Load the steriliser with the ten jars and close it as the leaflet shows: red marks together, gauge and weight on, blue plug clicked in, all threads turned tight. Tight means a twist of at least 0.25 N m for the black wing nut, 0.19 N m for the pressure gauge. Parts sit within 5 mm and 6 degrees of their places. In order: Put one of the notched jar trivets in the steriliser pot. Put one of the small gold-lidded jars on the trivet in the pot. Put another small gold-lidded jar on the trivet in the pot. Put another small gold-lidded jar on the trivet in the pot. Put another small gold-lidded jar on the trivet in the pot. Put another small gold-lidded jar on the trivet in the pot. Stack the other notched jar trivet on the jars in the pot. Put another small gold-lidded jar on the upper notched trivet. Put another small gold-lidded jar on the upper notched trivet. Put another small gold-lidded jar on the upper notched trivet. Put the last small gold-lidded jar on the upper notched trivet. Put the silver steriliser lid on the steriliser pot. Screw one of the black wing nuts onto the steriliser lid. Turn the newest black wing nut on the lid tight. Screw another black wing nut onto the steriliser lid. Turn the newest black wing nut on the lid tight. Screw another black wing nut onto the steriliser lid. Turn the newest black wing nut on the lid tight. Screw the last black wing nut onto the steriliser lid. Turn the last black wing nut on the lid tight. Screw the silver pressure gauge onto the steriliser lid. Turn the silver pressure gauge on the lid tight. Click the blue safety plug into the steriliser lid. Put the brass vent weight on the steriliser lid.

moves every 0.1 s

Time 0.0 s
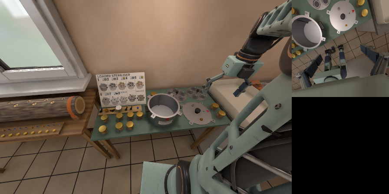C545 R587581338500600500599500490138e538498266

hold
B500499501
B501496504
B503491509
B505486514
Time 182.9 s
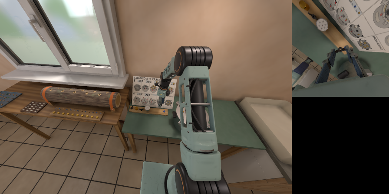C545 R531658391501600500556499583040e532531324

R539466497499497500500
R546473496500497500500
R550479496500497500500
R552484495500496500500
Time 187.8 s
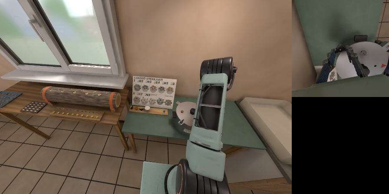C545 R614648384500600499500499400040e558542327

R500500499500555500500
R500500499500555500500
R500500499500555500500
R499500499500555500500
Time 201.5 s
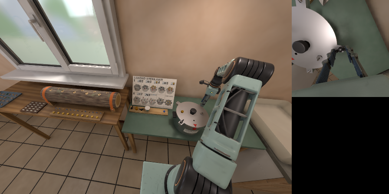C545 R614648384500600500558500581040e573539317

R500501500500559500500
R500501500500559500500
R500501500500559500500
R500501500500558500500e484502510
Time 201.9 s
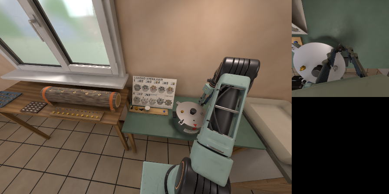C545 R614648384500600500600500504040e568539321

R500501500500558500500
R500501500500558500500
R500501500500559500500
R500501500500560500500
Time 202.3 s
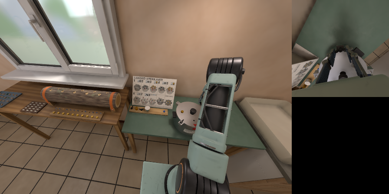C545 R614649384501600500566499425040e562541325

R500501500500559500500
R500501500500558501500
R500501500500559501500
R500501500500559500500
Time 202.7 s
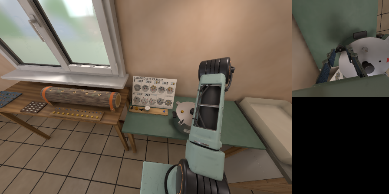C545 R614649384500600500483500401040e557543328

R500501499500560500500
R500501499500559500500e486509509
R500501499499559500500
R499501500499559500500
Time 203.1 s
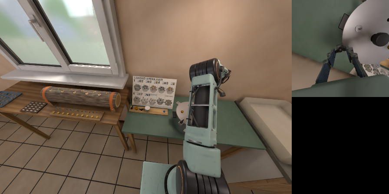C545 R614648384500600500412500452040e552546331

R499501499499559500500
R499501499499559500500
R500501499499559500500
R499501499499558501500
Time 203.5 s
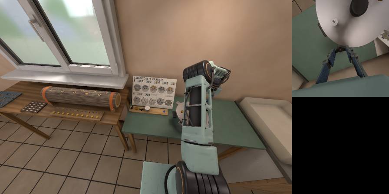C545 R614648384501600500408500539040e547550334

R499501499499545501500
R499501499499522501500
hold
hold
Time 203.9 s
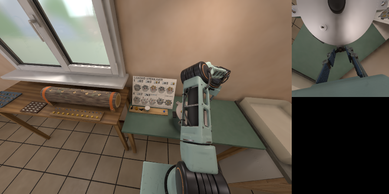C545 R614648384500600500424500565040e546552335

R499501499500500500510
hold
hold
hold
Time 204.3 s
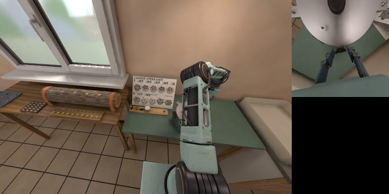C545 R614649384501600500424501565051e545552335

R501500500500496501500
R500500500500475500500e503498499
R501500500500452500500
R500500500500443500500
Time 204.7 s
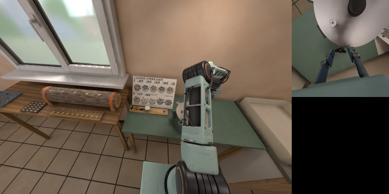C545 R614649384500600499402500522051e547551334

R500499501500441500500
R500499500500441500500
R500499500500441500500
R501500500501442500500e508493494
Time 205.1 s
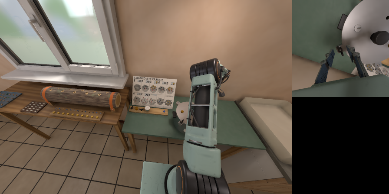C545 R614649384500600499422500437051e552546331

R500500500500442500500
R500500500500441500500
R500500500500441500500
R501500500500441500500
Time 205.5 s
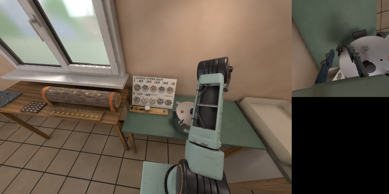C545 R614649384501600500501500400051e556543328

R500500500500442500500
R500499500500442501500
R500499500500441500500
R500500500500441500500
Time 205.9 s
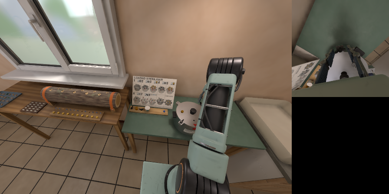C545 R614649384501600500578499438051e562541325

R499500500500441500500
R500500500500441500500
R500500500500441500500e511498494
R501500500500441500500
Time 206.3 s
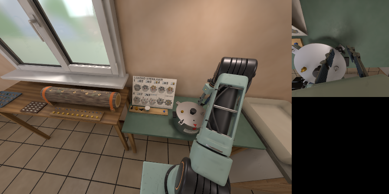C545 R614649384501600499597500523051e567539321

R500500500500442500500
R500500500500441500500
R500500500500441500500
R501500500500442500500
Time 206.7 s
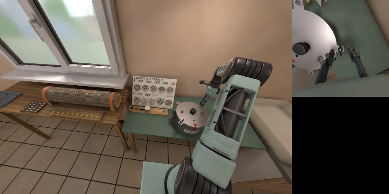C545 R614649384501600500543500590051e573539318

R500500500500442500500
R500500500500441500500
R500500500500441500500
R500500500500441500500
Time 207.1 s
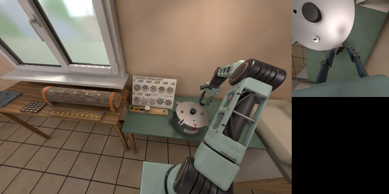C545 R614649384501600499456501590051e579539314

R500501500500445500500
R500501500500466500500
R500500500500489500485
hold
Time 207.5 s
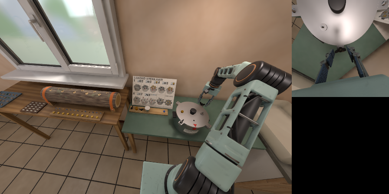C545 R614649384501600499423501564047e582540312

hold
hold
hold
hold
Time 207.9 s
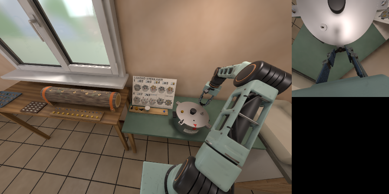C545 R614649384501600499424501565040e582540312

R501500499500504500493
R500500499500525500504
R500500499500547500500e487496508
R500500500500557501500
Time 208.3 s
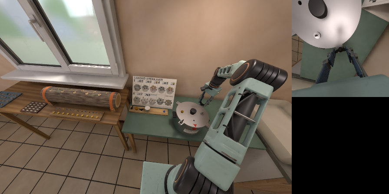C545 R614649384501600499462501593040e579540313

R500500500500559500500
R500500500500559500500
R500500500500559500500
R500500500500559500500
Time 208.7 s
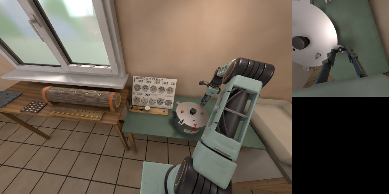C545 R614649384500600499549501587040e574539317

R500500500500559500500
R500500500500558500500
R500500500500559500500
R500500500499559500500
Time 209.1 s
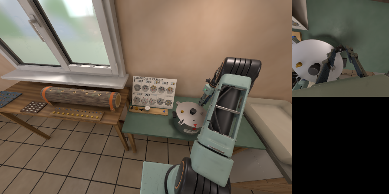C545 R614649384500600500599500516040e569539320

R500500500499559500500
R500500500499558500500e484504510
R500500500500559500500
R500500500500559500500
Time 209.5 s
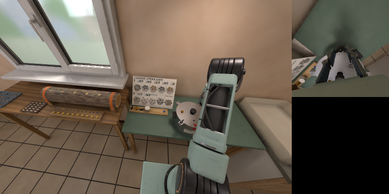C545 R614649384500600500574500433040e562541324

R500500500500559500500
R500500500500560500500
R500500500500559500500
R500501500500559500500
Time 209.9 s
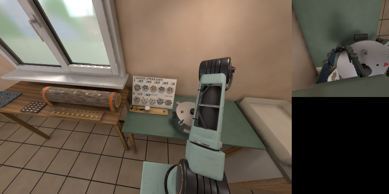C545 R614649384500600500494500400040e557543328

R500501500500559500500
R500501500500559500500
R500501500500559500500e487510509
R500501500499559500500
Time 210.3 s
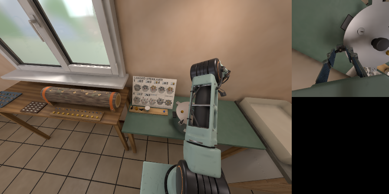C545 R614649384500600500418500443040e552546331

R500501500499560500500
R500501500499558500500
R499501499500558500500
R499501499500559501500
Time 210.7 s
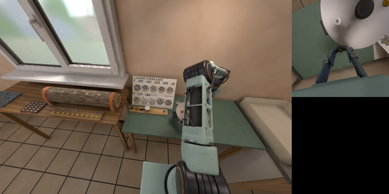C545 R614649384501600500404501529040e548550334

R499501500500555501500
R499501500499533501500
R499500500500512501500
hold
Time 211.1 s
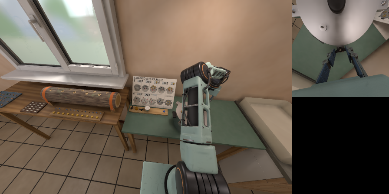C545 R614649384500600500424501565040e546552335

hold
R499500500500499500510
hold
hold
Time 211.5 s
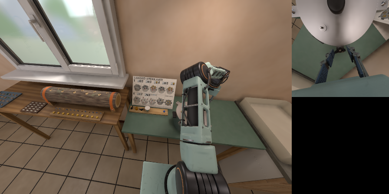C545 R614649384501600499424501565051e546552335

R501500499
R501500499500496501500
R500500500500475501500e503499499
R501500500500453500500
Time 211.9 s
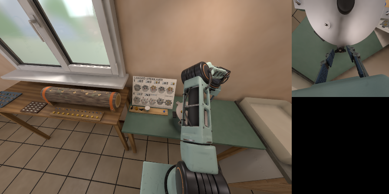C545 R614649384500600499410500543051e546552335

R500500500500443500500
R500500500501441500500
R501500501501441500500
R500500500500442500500
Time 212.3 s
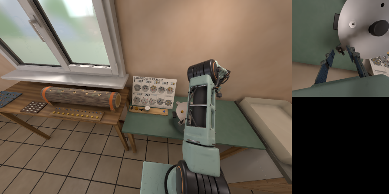C545 R614649384500600500410500457051e550548333

R500499500500441500500
R499499500500440500500
R500500500500442500500e508494494
R500501500500442500500
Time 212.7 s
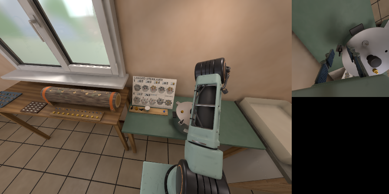C545 R614649384500600499478499402051e555545330

R500500500500441500500
R501499499500441500500
R500500500500441501500
R500500501500445501500
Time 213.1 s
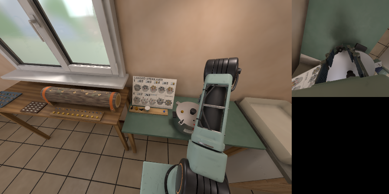C545 R614649384500600499562499422051e560542326

R500500500500467500500
R500500500500489500480
hold
hold
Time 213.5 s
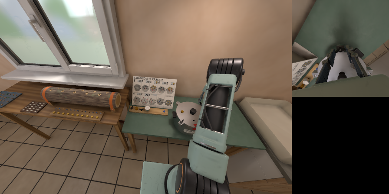C545 R614649384500600499576499435041e562541325

R500500500
hold
hold
R500500500501503500500
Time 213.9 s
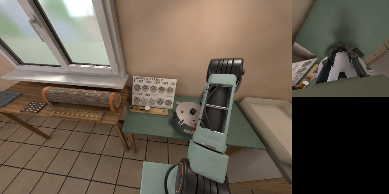C545 R614649384500600499576499435040e562541325

R500500500500521500500
R500500500500540500500
R500500500500548500500
R500500500500549500500e487506508
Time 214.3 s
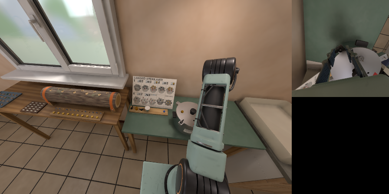C545 R614649384500600499527499404040e559542327

R500500500500549500500
R500500500500550500500
R500500500500550500500
R500500500500550500500
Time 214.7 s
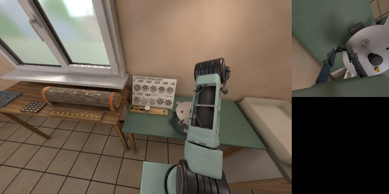C545 R614649384500600500453500412040e555545330

R500500500500550500500
R500500500500547500500
R500500500500530500500
R500500499499512500500
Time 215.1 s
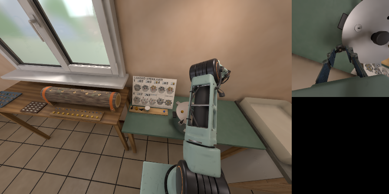C545 R614649384500600500416500446040e552547332

R500500499
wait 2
R500500499500502500500
R500500499500502500511
hold
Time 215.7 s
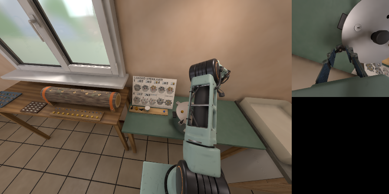C545 R614649384500600500415500447043e551547332

hold
hold
hold
hold
R500489500
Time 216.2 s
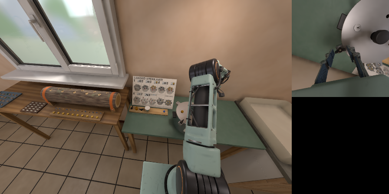C545 R614649384500600500414500448051e551547332

R498477501500499500500
R486468502500491500500
R473470503500481500500
R459484504500472500500
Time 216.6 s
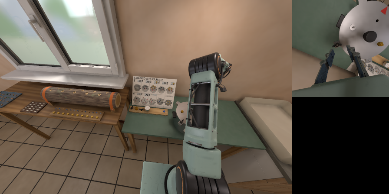C545 R608637385500600500423500437051e547539328

R450501505499465500500e471484494
R446509506499462500500
R446510506500463500500
R447509505500463500500
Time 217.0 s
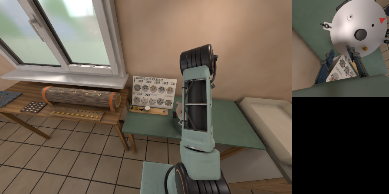C545 R586640387500600500467500405051e535532325

R447509505500463500500
R446509506499463500500
R447509506499463501500
R447510506500463501500
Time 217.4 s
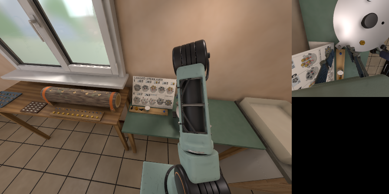C545 R562644389501600499524499403051e527529322

R446510506500462501500
R446509506500463500500
R446509506500463500500
R446509505500462500500
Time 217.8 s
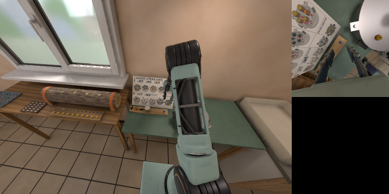C545 R538648392501600499573499432051e521529321

R448509506500463501500
R447510506500463501500
R447510506500463500500
R446510505500463500500
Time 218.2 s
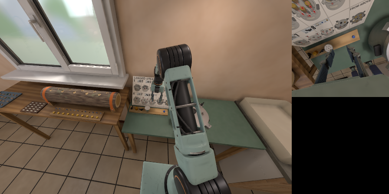C545 R515652394501600499599499483051e515532323

R446509505500463501500e483512504
R446509506500463501500
R446509506501462500500
R447510506501462500500
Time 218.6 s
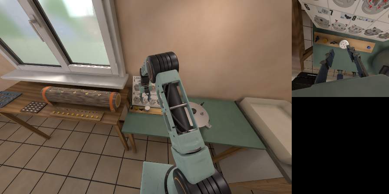C545 R491656397501600500592499540051e507538325

R447510505500463501500
R447513506500464501500
R451517506500466501500
R461527504501473501500
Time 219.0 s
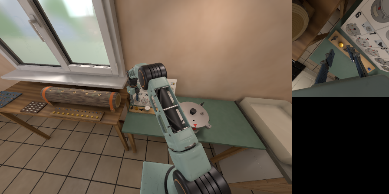C545 R468662399501600499557500582051e500550329

R474534503501482500500
R487531501501491500500
R496521501501497501500
R500509501
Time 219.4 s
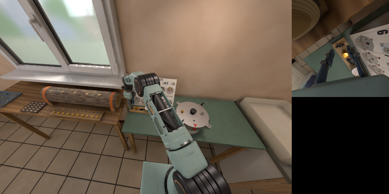C545 R461675400501600500541500591051e496561332

hold
R500500500
hold
hold
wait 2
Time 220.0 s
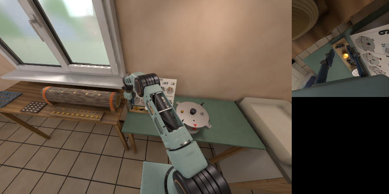C545 R461675400501600500541500591051e496561332

R500506500
R500512500
R500516500
R500516499
